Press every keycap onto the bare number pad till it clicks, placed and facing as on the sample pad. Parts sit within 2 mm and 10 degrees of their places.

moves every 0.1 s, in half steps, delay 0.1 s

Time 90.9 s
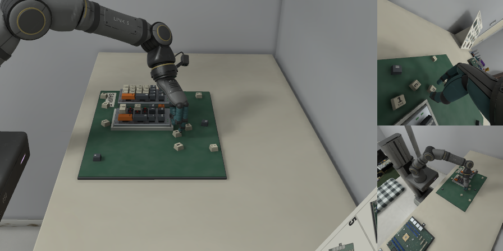C528 R498641512500600499544500410012t513522604i513558605m506536562e420570496

hold
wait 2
R500506498
R500514498
R500516498502498500500
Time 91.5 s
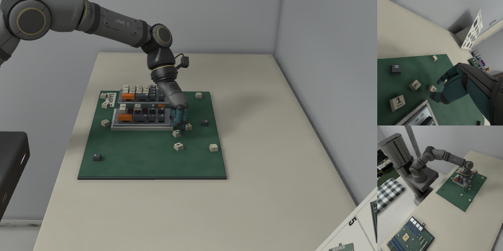C528 R498642511500600500544500410012t513522604i513558605m506536562e420570496

R500514500
hold
R500504500
hold
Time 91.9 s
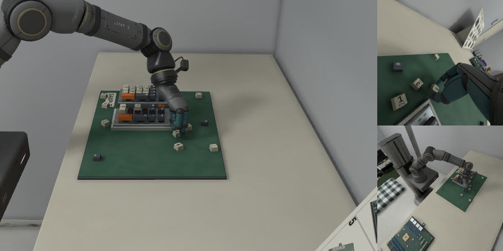C528 R498644512500600500545500411012t513522604i513558605m506536562e420571496

hold
hold
R500500498t500504500i500495500
hold
Ri500495500
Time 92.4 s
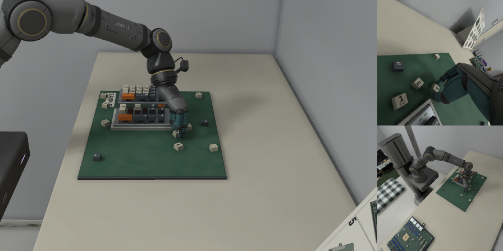C528 R498645512500600500545500411010t513523604i513556605m506536562e420571496

Rt500503500i501494500
Rt500503500i501495500
R500498498t500504500i500498500
R500492498t500503499i500496498
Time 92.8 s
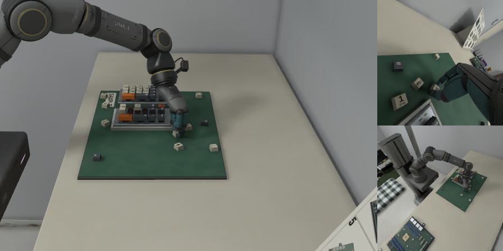C528 R498645511500600500545500411005t513526605i513551606m506536563e420571496

R498480500t501507498i501492497m500500498
R496454501500490500500t501510497i502489496m500500497
R491432505500476498500t501510497
R482436512500448500500t501511497i502490497m500500497
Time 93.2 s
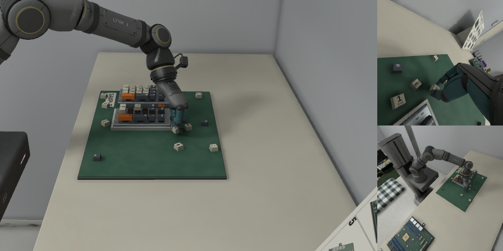C528 R498641512500600500547500412004t513527604i513550605m506536560e420570495

R473456518500422500500m500500497
R466478528500396500500
R459490533500378500500
R453494534500366500500t501510497m500500497
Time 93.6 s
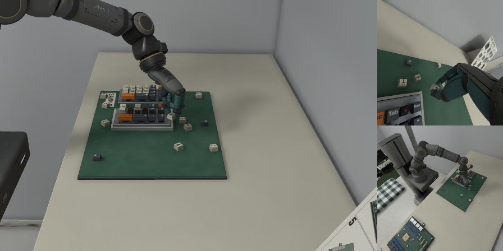C528 R494634515500600500579500439003t513527604i514550605m506536557e411561490

R451496533500362500500
R453496534500366500500
R457498532500372498500m500500498
R462498529500378498500e497496433
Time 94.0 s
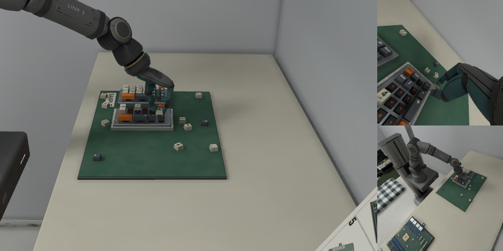C528 R486634521498600499600502508003t513527604i514550605m506536555e400553482

R466500529502380498500
R466500529502376498500m500501499
R463496535504370499500
R461492535506368501500
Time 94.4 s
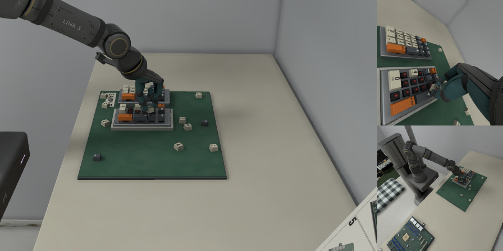C528 R479635525499600497573503568004t513527604i514550605m506537553e402554471

R463492533506374501500
R468494526506390501500
R475498519506416503500
R482502512504442503500
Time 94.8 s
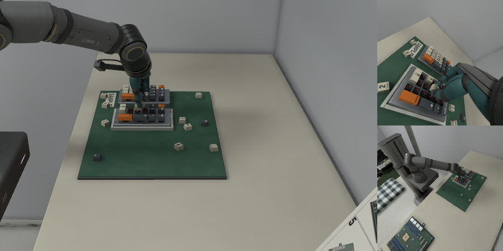C528 R474634531501600499516501599004t513527604i514550605m506537553e414563457

R491510507
R498514502
R500514500
hold
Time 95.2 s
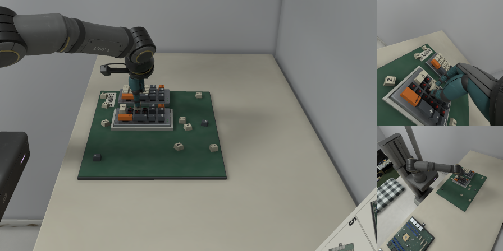C528 R472636532500600500497500600004t513527604i514550605m506537553e419569455

hold
Rt502510497
hold
hold
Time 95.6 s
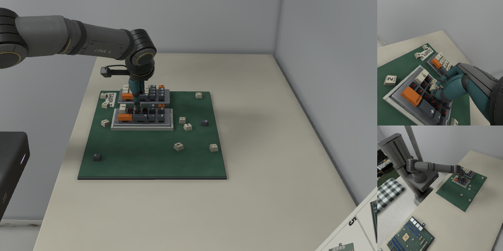C528 R472637532500600500497500600004t513527604i514550605m506537553e420570455

R498502502500502500500
R498506502500504500500
R498508502
hold
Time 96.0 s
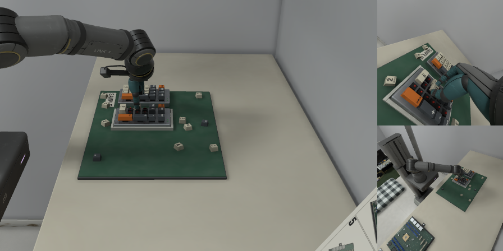C528 R472637532500600500498500600004t513527604i514550605m506537553e420569455

R498504500
hold
hold
hold
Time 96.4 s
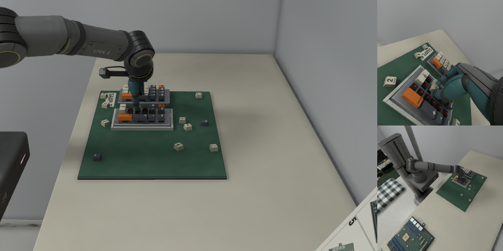C528 R472638532500600500499500600004t514527604i514550605m506537553e420569455

Rt501505499i500495499
R500500500t499500500i501500500
R500496500t500499500i500501500
R500494500t500499500i500502500
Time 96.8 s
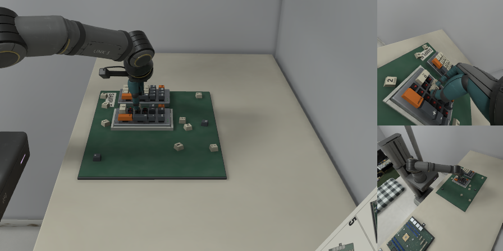C528 R472638532500600500499500600006t513526605i514550606m506537553e420569455

R500492500t500498500i499503500
Rt500498500i500503500
Rt500496500i500505500m500500503
Rt500498500i500504500m500499503
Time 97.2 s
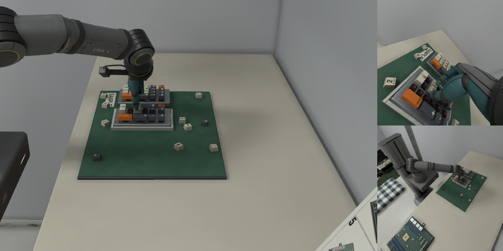C528 R471637532500600500499500600009t513524605i513554606m506537553e419569455

R500498498i499503500m500500505
Rm499500505
Rm499500505
Rm500500502
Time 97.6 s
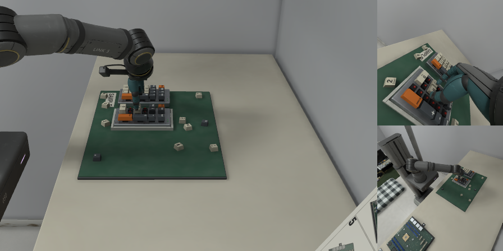C528 R472637532500600500499500600012t513522605i513557606m505537559e419569455

R501498496498500500500m500500502
R501496482490500501500m500500502
R500496470482500499500
R500500470484500500500
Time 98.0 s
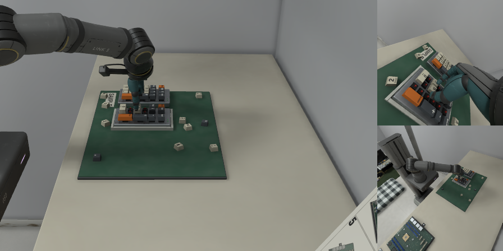C528 R472637531500600497499503600012t513522605i513557606m505537561e419568455

R501506480
R501512490
R501514496
R500516498
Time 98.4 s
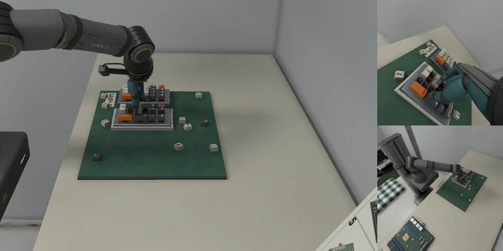C528 R472637528500600492499508600012t513522605i513557605m505537562e418567456

R500520498
hold
R501518496
hold
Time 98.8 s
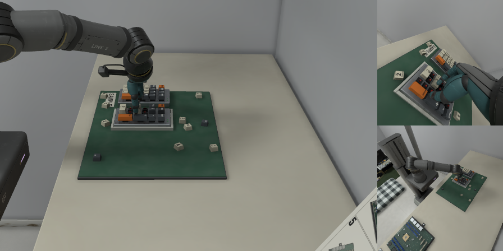C528 R472638528500600493499507600011t513522605i513555605m505537562e418567456

hold
R501506494i500503501
R501496494
R501488494502500500500i500503501
R503482494506504501500
R521482483512518500500
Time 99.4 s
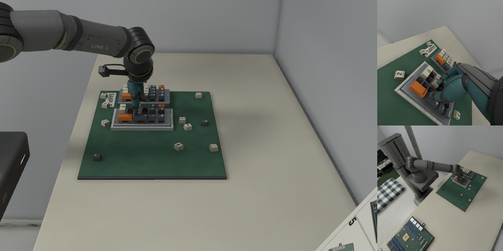C528 R472637528500600492499508600013t513522605i513558605m505537562e418567456

R545488466512538498500i500499500
R583494441510568497500
R616496421506594499500
R638496406504612499500
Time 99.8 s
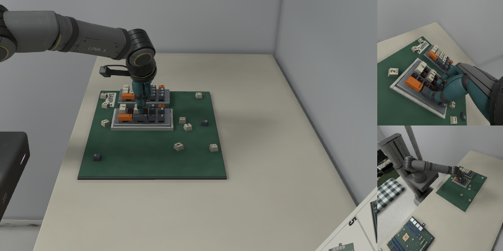C528 R477635524500600498516502599013t513522605i513558606m505537562e416566453

R647498400502622498500
R650510396500626498500
R648518398500622498500
R627520413499606496500
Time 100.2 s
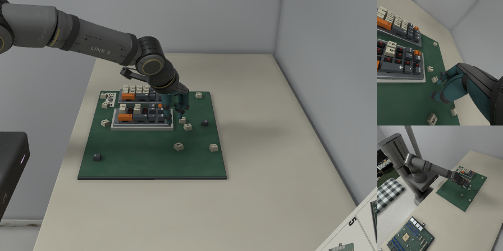C528 R499636509498600500571501571012t513522605i513558606m505537562e415564459

R601520431499582496500
R567518455499552496500
R542518474
R522516487
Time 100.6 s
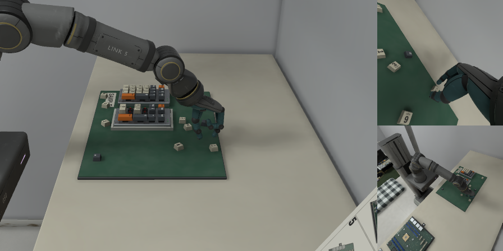C528 R517639497499600500596501529012t513522605i513558606m505537562e421567469

R513512494498504498500
hold
hold
hold
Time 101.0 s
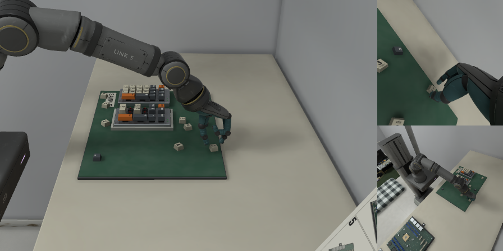C528 R520642496500600500597500524012t513522605i513558606m505537562e423569470

hold
R500508500
R498514500
R498518500
R500514500
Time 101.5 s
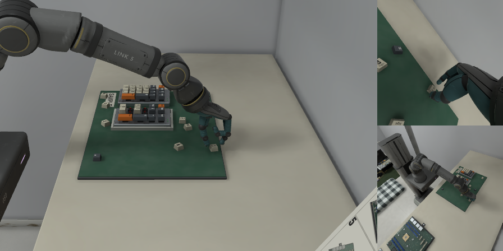C528 R520643496500600500597500524012t513522605i513558606m505537562e423569470

R500510500
hold
hold
hold
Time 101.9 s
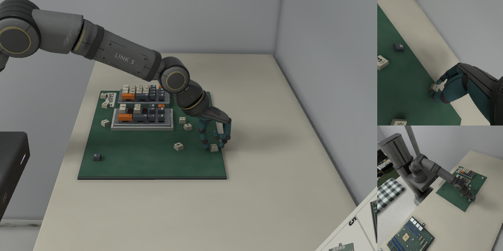C528 R520645496500600500597500524012t513522605i513558606m505537562e424569470

hold
R500500500500498500500t500505500i500494500
hold
Rt499505500i500494500
Rt500505500i501493500
